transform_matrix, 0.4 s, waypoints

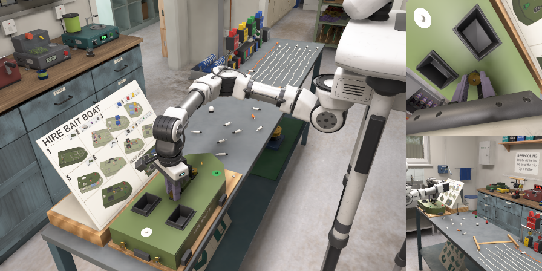R 591 404 100, -1 0 -100, 90 -44 -1, 26. Base. Camera 164 1028 790, 39 -74 -55, -89 -45 -2
matrix: 0.439 0.898 -0.006 0.591 0.898 -0.439 0.003 0.404 0.000 -0.006 -1.000 0.100; gripper: 0.026
base: 0.000 0.000 0.000

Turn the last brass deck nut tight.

matrix: 0.351 0.936 -0.006 0.592 0.936 -0.351 0.002 0.404 0.000 -0.006 -1.000 0.100; gripper: 0.041
